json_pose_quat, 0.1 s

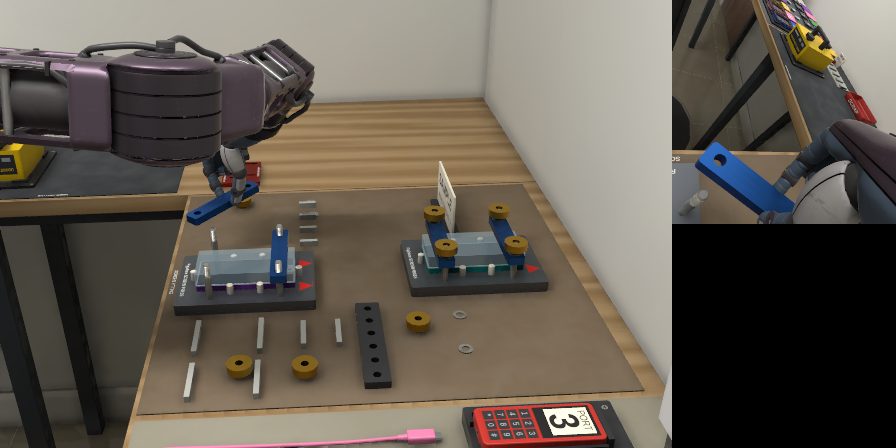R 439 -74 87, 0 1 -100, -41 91 1, 8, tips 12 24 104, 13 52 105, 5 38 53, -8 35 48, -18 35 43. Base. Camera 190 -968 537, 36 80 -48, 91 -42 -2
{"arm": {"position": [0.439, -0.074, 0.087], "rotation": [0.003, -0.210, 0.978, 0.005], "gripper": 0.008, "thumb": [0.012, 0.024, 0.104], "index": [0.013, 0.052, 0.105], "middle": [0.005, 0.038, 0.053], "ring": [-0.008, 0.035, 0.048], "little": [-0.018, 0.035, 0.043]}, "base": [0.000, 0.000, 0.000]}

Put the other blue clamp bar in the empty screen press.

{"arm": {"position": [0.429, -0.091, 0.091], "rotation": [0.002, -0.296, 0.955, 0.000], "gripper": 0.000, "thumb": [0.014, 0.038, 0.101], "index": [0.015, 0.041, 0.101]}}
